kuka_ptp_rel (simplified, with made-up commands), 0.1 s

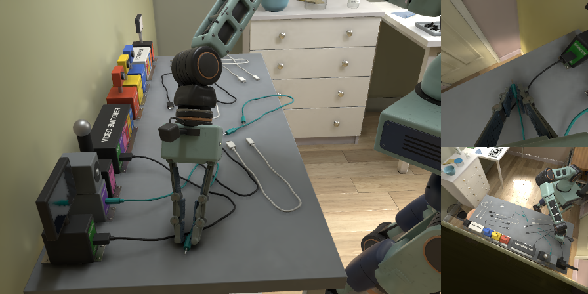R joints -7 70 61 104 -51 33 -43, 254 484 824, -31 40 -86, 80 60 -1, 17. Torso joints 360. Base. Camera -175 813 1313, 62 -59 -51, -70 -71 -2

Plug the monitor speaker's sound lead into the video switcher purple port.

PTP_REL {A1 0.11, A2 0.05, A3 0.03, A4 0.09, A5 -0.01, A6 -0.08, A7 -0.10}
GRIP(0.0)
